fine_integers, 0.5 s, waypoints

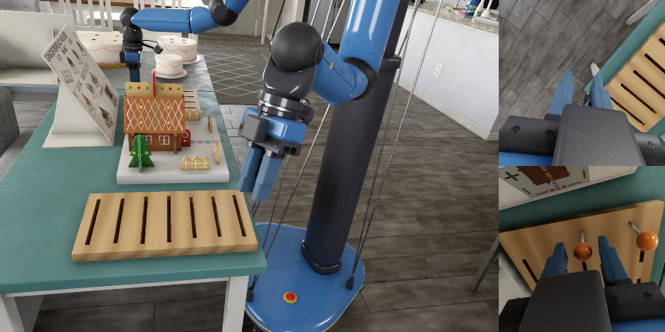R 506 -472 83, 0 0 -100, -17 -99 0, 44. L 413 448 217, 28 19 -94, 31 -94 -10, 26. Base. Camera 625 903 549, -35 -79 -50, -93 35 9
50555,-47211,8336,-31282,2663,11,4394,41314,44798,21742,-29200,-4477,-4627,2594,0,0,0

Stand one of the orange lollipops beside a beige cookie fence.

50565,-47206,8232,-31290,2661,-14,3994,41296,44811,21719,-29202,-4477,-4629,2594,0,-1,-1
